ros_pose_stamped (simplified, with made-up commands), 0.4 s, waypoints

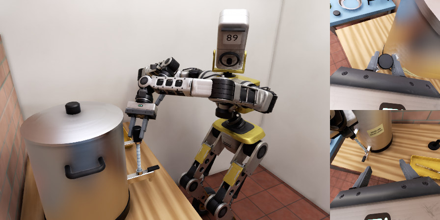R 411 -125 305, 72 18 -67, 25 -97 0, 79. L 597 80 276, 54 46 -70, 65 -76 0, 33. Base. Camera 933 767 702, -51 -76 -40, -83 56 0
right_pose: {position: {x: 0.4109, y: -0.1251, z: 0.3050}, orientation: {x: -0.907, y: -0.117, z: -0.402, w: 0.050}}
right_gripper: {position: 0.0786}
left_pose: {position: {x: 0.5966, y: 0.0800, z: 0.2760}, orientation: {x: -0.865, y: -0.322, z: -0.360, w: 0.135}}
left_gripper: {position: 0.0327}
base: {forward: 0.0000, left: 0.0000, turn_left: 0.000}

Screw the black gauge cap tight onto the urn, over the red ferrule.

right_pose: {position: {x: 0.4112, y: -0.1250, z: 0.3048}, orientation: {x: -0.907, y: -0.117, z: -0.401, w: 0.050}}
left_pose: {position: {x: 0.6008, y: 0.0700, z: 0.2754}, orientation: {x: -0.920, y: 0.075, z: -0.382, w: -0.031}}
left_gripper: {position: 0.0215}
base: {forward: 0.0002, left: 0.0000, turn_left: 0.000}
